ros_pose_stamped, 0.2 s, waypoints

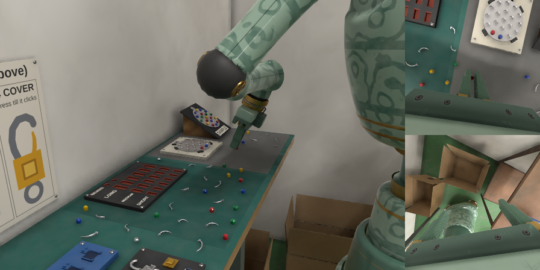R 479 -267 153, 0 0 -100, 0 -100 0, 110. L 305 343 57, 21 31 -93, 81 -58 -1, 8. Base. Camera -585 639 392, 93 -21 -31, -22 -97 -1
right_pose: {position: {x: 0.4790, y: -0.2674, z: 0.1532}, orientation: {x: 1.000, y: 0.000, z: 0.000, w: 0.000}}
right_gripper: {position: 0.1100}
left_pose: {position: {x: 0.3049, y: 0.3433, z: 0.0575}, orientation: {x: -0.874, y: -0.447, z: -0.169, w: 0.089}}
left_gripper: {position: 0.0084}
base: {forward: 0.0000, left: 0.0000, turn_left: 0.000}

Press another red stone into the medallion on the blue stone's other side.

right_pose: {position: {x: 0.4790, y: -0.2674, z: 0.1531}, orientation: {x: 1.000, y: 0.000, z: 0.000, w: 0.000}}
left_pose: {position: {x: 0.3496, y: 0.3615, z: 0.0577}, orientation: {x: -0.874, y: -0.447, z: -0.171, w: 0.087}}
left_gripper: {position: 0.0000}
base: {forward: -0.0001, left: 0.0000, turn_left: 0.000}
